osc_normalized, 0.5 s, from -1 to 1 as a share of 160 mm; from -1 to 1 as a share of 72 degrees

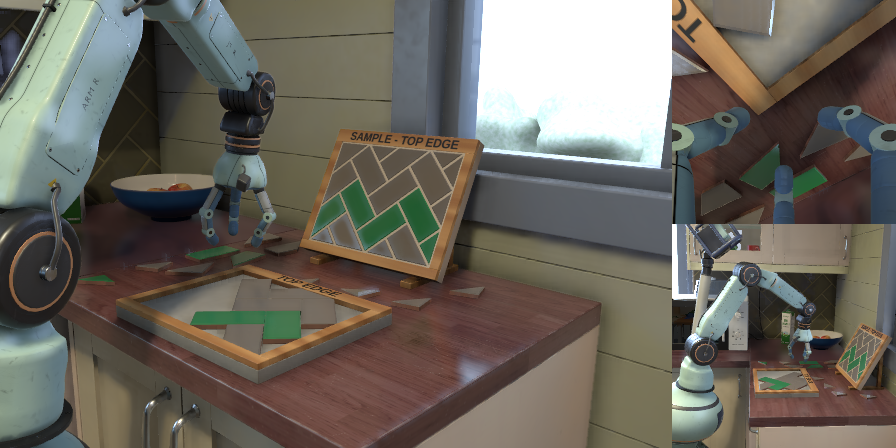R 429 210 87, -5 11 -99, -42 90 12, 66, tips 0 -41 146, 36 20 147, -35 20 147. Base. Camera -256 -674 359, 71 66 -22, 68 -73 1

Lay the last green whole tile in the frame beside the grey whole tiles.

[0.000, 0.000, 0.000, 0.000, 0.000, 0.000, 0.06, 0.000, 0.000, 0.000, 0.000, 0.000, 0.000, 0.000, 0.000, 0.000, 0.022, 0.479, 0.001]
